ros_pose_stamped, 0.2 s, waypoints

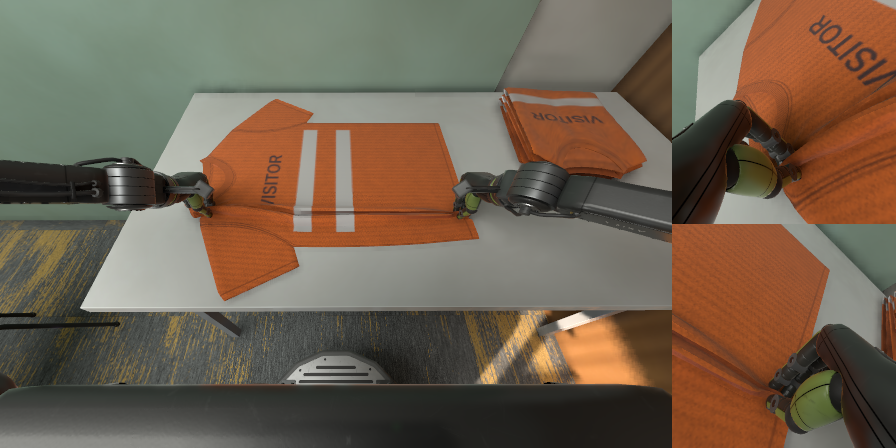R 474 -294 816, 1 1 -100, 100 0 1, 1, tips 16 31 124, 21 48 125, 4 46 125, -12 47 121, -28 85 110. L 475 302 816, 1 -1 -100, -100 1 -1, 0, tips 17 -36 125, 22 -51 126, 9 -51 126, -13 -48 122, -28 -49 110. Base. Head 0 56. Camera 91 0 1318, 56 0 -83, 0 -100 0
right_pose: {position: {x: 0.4743, y: -0.2944, z: 0.8158}, orientation: {x: -0.707, y: -0.707, z: -0.006, w: 0.000}}
right_gripper: {position: 0.0009}
right_thumb: {thumb_x: 0.0161, thumb_y: 0.0309, thumb_z: 0.1238}
right_index: {index_x: 0.0209, index_y: 0.0478, index_z: 0.1248}
right_middle: {middle_x: 0.0037, middle_y: 0.0459, middle_z: 0.1250}
right_ring: {ring_x: -0.0124, ring_y: 0.0473, ring_z: 0.1212}
right_little: {little_x: -0.0276, little_y: 0.0851, little_z: 0.1097}
left_pose: {position: {x: 0.4747, y: 0.3020, z: 0.8164}, orientation: {x: -0.703, y: 0.711, z: -0.006, w: 0.002}}
left_gripper: {position: 0.0000}
left_thumb: {thumb_x: 0.0172, thumb_y: -0.0364, thumb_z: 0.1254}
left_index: {index_x: 0.0218, index_y: -0.0515, index_z: 0.1260}
left_middle: {middle_x: 0.0086, middle_y: -0.0514, middle_z: 0.1256}
left_ring: {ring_x: -0.0125, ring_y: -0.0477, ring_z: 0.1221}
left_little: {little_x: -0.0281, little_y: -0.0494, little_z: 0.1096}
base: {forward: 0.0000, left: 0.0000, turn_left: 0.000}
head: {pan: -0.001, tilt: 0.976}

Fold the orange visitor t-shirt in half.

right_pose: {position: {x: 0.4753, y: -0.2952, z: 0.8226}, orientation: {x: -0.707, y: -0.707, z: -0.004, w: 0.001}}
right_gripper: {position: 0.0000}
right_thumb: {thumb_x: 0.0201, thumb_y: 0.0704, thumb_z: 0.1046}
right_index: {index_x: 0.0182, index_y: 0.0253, index_z: 0.1125}
right_middle: {middle_x: 0.0054, middle_y: 0.0353, middle_z: 0.1190}
right_ring: {ring_x: -0.0124, ring_y: 0.0481, ring_z: 0.1211}
right_little: {little_x: -0.0276, little_y: 0.0852, little_z: 0.1097}
left_pose: {position: {x: 0.4757, y: 0.3031, z: 0.8232}, orientation: {x: -0.704, y: 0.711, z: -0.006, w: 0.000}}
left_thumb: {thumb_x: 0.0215, thumb_y: -0.0805, thumb_z: 0.1004}
left_index: {index_x: 0.0180, index_y: -0.0256, index_z: 0.1130}
left_middle: {middle_x: 0.0048, middle_y: -0.0384, middle_z: 0.1185}
left_ring: {ring_x: -0.0124, ring_y: -0.0473, ring_z: 0.1219}
left_little: {little_x: -0.0280, little_y: -0.0493, little_z: 0.1096}
base: {forward: 0.0000, left: -0.0002, turn_left: 0.000}
